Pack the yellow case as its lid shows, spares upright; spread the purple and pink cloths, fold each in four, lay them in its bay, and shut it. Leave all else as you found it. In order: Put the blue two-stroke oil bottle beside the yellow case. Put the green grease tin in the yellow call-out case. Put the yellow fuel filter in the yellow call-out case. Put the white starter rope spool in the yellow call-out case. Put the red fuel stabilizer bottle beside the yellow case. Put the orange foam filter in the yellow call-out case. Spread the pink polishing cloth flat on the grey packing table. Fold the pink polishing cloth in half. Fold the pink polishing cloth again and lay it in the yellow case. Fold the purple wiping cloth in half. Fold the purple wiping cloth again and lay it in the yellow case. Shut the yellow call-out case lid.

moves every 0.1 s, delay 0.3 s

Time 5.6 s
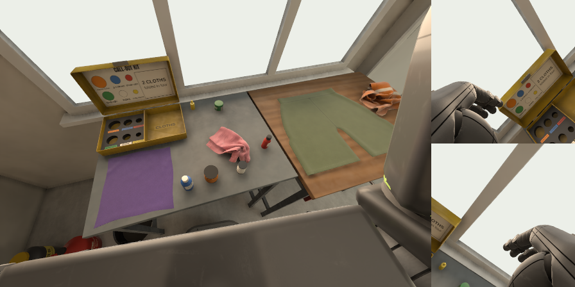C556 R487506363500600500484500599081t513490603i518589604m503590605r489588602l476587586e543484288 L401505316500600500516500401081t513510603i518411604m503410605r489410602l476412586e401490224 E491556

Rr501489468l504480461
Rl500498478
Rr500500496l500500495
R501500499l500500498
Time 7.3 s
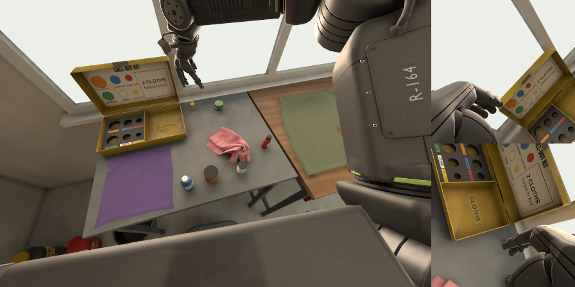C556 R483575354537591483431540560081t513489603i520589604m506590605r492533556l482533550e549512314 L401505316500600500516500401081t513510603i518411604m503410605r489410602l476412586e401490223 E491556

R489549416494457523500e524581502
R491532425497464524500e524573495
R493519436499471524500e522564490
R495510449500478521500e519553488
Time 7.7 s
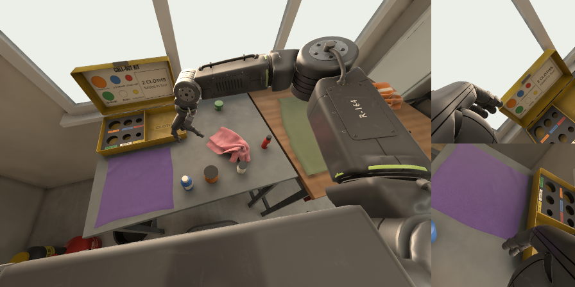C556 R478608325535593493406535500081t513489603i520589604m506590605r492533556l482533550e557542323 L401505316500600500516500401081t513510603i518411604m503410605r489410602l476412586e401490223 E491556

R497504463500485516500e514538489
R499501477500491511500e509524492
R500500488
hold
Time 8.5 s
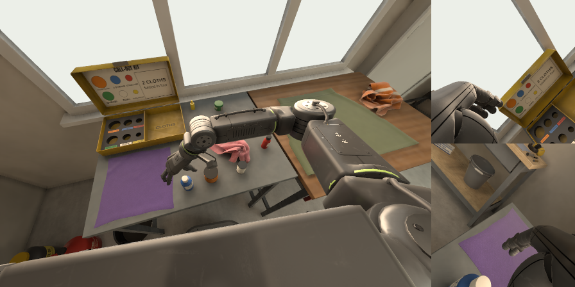C556 R473618297500600500410500456081t513489603i520589604m506590605r492533556l482533550e567571319 L401505316500600500516500401081t513510603i518411604m503410605r489410602l476412586e400490224 E491556

R502499499
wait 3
R502506498t500502501i500495501m500498500
R503514498500499500500t500505501i500492501m500495500
R503522498t500504501m500495500
R503526498t500506501i500495500m500495500
R502527499t500506500i500495500m500495500
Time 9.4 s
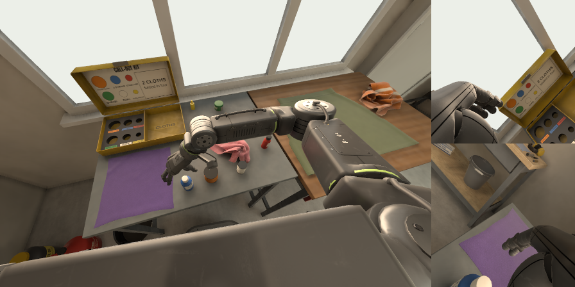C556 R474618297500600500410500456081t513490603i520587605m505589605r492533556l482533550e567571318 L401505316500600500516500401081t513510603i518411604m503410605r489410602l476412586e401490224 E491556

R502525499i500495500m500495500
R502521499t500504500i500495500m500495500
R501516499t500505500i500495500m500495500
Rt500505500i500495500m500495500
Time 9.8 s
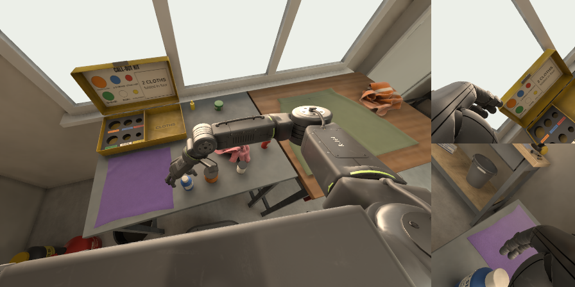C556 R474626296500600500411500455071t513497605i520579605m505582605r492533556l482533550e567575317 L401505316500600500516500401081t513510603i518411604m503410605r489410602l476412586e400490224 E491556

R501504499t500505500i500495500m500495500
Rt500505500i500495500m500495500
Rt500505500i500495500m500495500
Rt500504500i500495500m500495500
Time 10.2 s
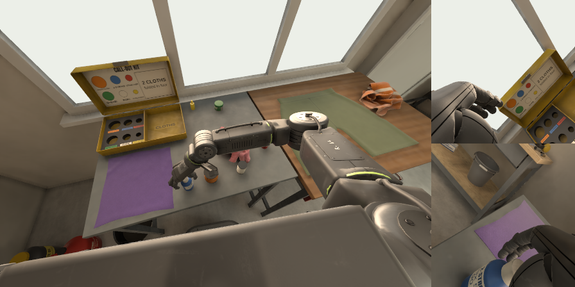C556 R474633296500600500411500455058t513503605i520572605m505576605r492533556l482533550e567578315 L401505316500600500516500401081t513510603i518411604m503410605r489410602l476412586e400490224 E491556

Rt500504500i500495500m500495500
Rt500504500i500495500m500495500
Rt500504500i500495500m500495500
Rt499500500i500495500m500495500
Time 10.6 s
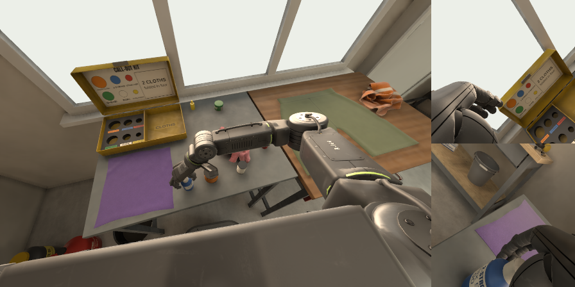C556 R474633296500600500411500455046t513509605i520566605m505570605r492533556l482533550e567579315 L401505316500600500516500401081t513510603i518411604m503410605r489410602l476412586e401490224 E491556

Rt500499500i501500500m500495500
Ri500501500m500495500
Rm500495500
Rt500505499i500497499m500498499r500501499
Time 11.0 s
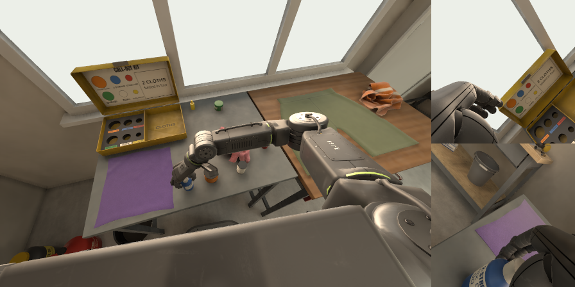C556 R474633296500600500411500455039t513511605i520561606m505563605r492533556l482533550e567579315 L401505316500600500516500401081t513510603i518411604m503410605r489410602l476412586e401490224 E491556

Rt500513499i499493499m500496499r500500498l500500498
Rt501519497i499491498m500494497r500500497l501500498
Rm500493497l501500498
Rt501517497i499491498m500491497r500500498l501501498
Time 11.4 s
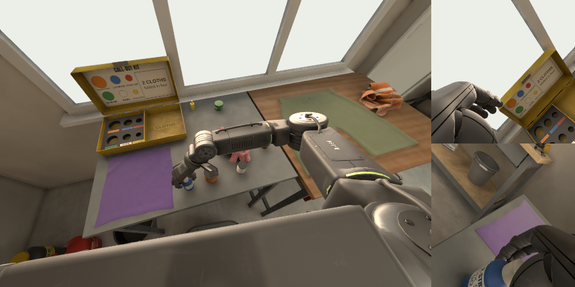C556 R474633296500600500411500455038t513509604i520561605m505560606r492534556l482533550e567579315 L401505316500600500516500401081t513510603i518411604m503410605r489410602l476412586e401490224 E491556

Rr500500498l501500498
Rr500500498l500500498
hold
Rr500500498l500500498
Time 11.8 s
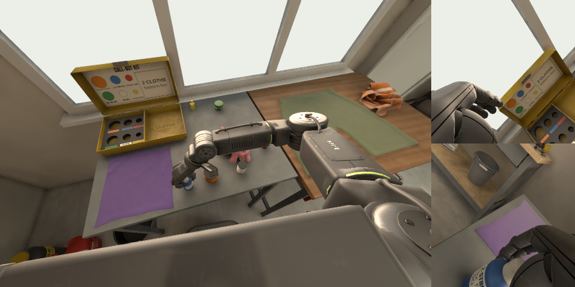C556 R475633296500600500411500455035t512512604i520560605m506560605r492533553l483533547e567579315 L401505316500600500516500401081t513510603i518411604m503410605r489410602l476412586e401490224 E491556

hold
Rr500500498l500501498
hold
R501497499
R501487499r500501499l500501499
R501474499
R501458499
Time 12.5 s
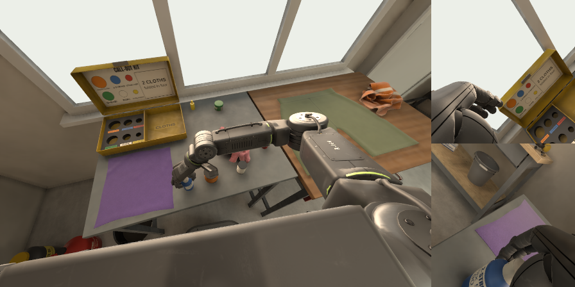C556 R474633296500600500411500455035t512512604i520560605m506560605r492533549l482534544e567579315 L401505316500600500516500401081t513510603i518411604m503410605r489410602l476412586e401490224 E491556

R501447499t502518497i499490498r500501499
R501444499t502520496i499489498m499490497e499470510
R501447499t502523495i499488497e499470509
R501457499t502524495m499489497r499501499
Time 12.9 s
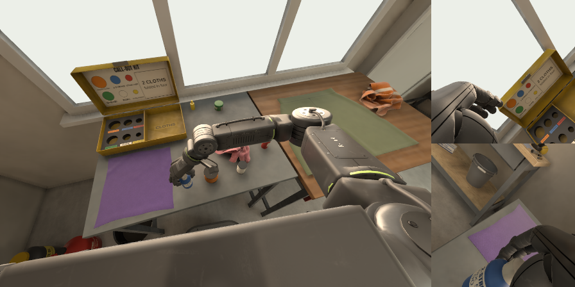C556 R475624296500600500411500455035t512512604i520560605m506560605r492534548l482535543e568575317 L401505316500600500516500401081t513510603i518411604m503410605r489410602l476412586e401490224 E491556

R501468499
R501482499
R501491499
hold
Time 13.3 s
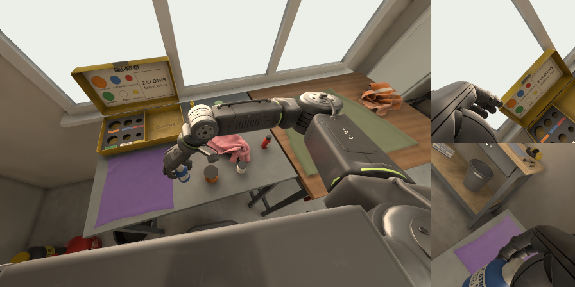C556 R474607296500600500411500455034t512512604i520559605m505559605r491535547l482535543e567566320 L401505316500600500516500401081t513510603i518411604m503410605r489410602l476412586e400490224 E491556

hold
hold
B501502504
B503509514
B507519529
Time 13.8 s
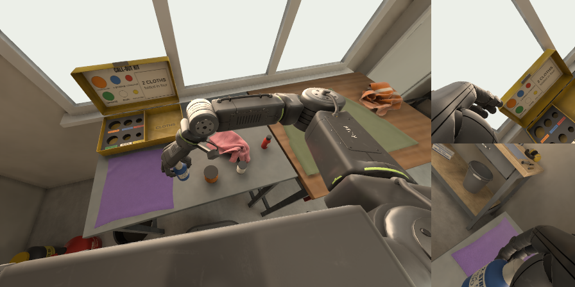C556 R474604296500600500411500455034t512512604i520559605m505559605r491536547l482535543e567563320 L401505316500600500516500401081t513510603i518411604m503410605r489410602l476412586e400490224 E491556

B510529544
B512537557
B514543566
B515546571
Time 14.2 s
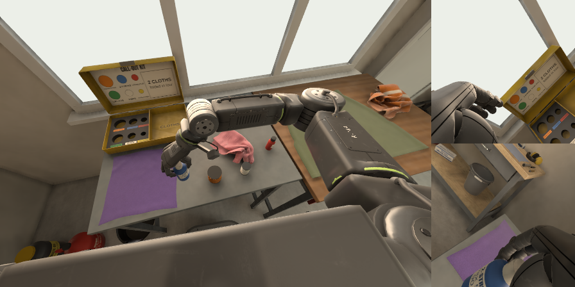C556 R474604296499600500411499455034t512512604i520559605m505559605r491536547l482535543e565563320 L401505316500600500516500401081t513510603i518411604m503410605r489410602l476412586e398490224 E491556

B515547572
B514546570
B513542565
B511536557
